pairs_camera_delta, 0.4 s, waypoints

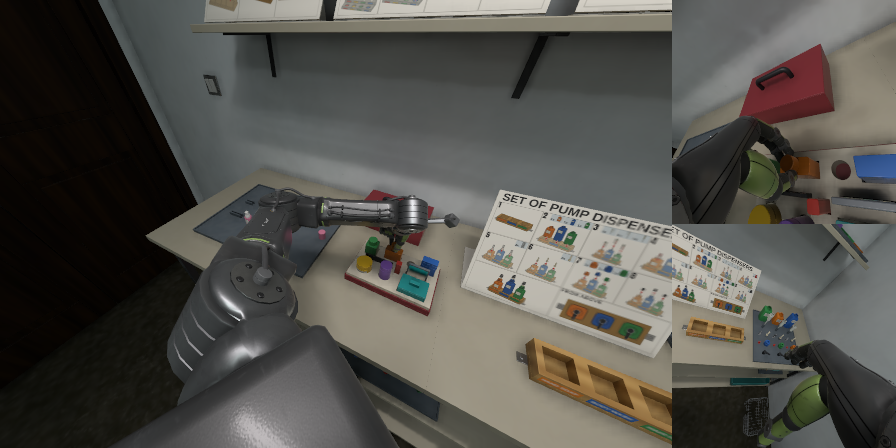R 443 227 -72, -1 76 64, 85 -34 41, 96, tips 15 -12 123, 21 106 124, 4 106 125, -13 107 122, -28 104 102. L 182 64 690, 0 76 65, -4 65 -76, 15, tips 15 -31 124, 24 -61 125, 7 -60 125, -10 -43 56, -22 -42 51. Base. Head 58 40. Camera 590, 0 -76 -65

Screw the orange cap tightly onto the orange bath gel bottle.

R: position x=+0 y=+0 z=+0 rotation rx=+0.3 ry=+0.2 rz=-0.2 thumb thumb_x=+0 thumb_y=+0 thumb_z=+0 index index_x=+0 index_y=+0 index_z=+0 ring ring_x=+0 ring_y=+0 ring_z=+0 | L: position x=+0 y=+1 z=+1 rotation rx=+0.0 ry=+21.9 rz=+18.2 grip=-15 thumb thumb_x=+2 thumb_y=-18 thumb_z=-6 index index_x=-2 index_y=+9 index_z=-3 middle middle_x=-1 middle_y=+9 middle_z=-4 ring ring_x=+0 ring_y=+0 ring_z=+0 little little_x=+1 little_y=+0 little_z=+0 | base forward=+0 left=+0 turn_left=+0.0
